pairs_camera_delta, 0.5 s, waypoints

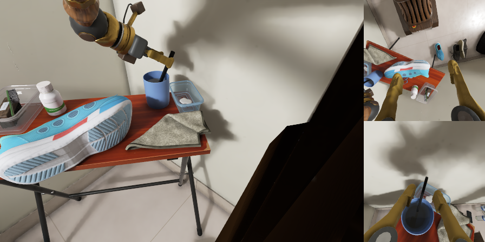R -55 -182 546, 66 12 74, 59 53 -61, 40. L -258 -53 142, -1 76 65, -65 49 -59, 100. Camera 364, 1 -76 -65

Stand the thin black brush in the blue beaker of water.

R: position x=-35 y=-18 z=-49 | L: position x=+0 y=+0 z=+0 rotation rx=+0.1 ry=+0.0 rz=+0.0
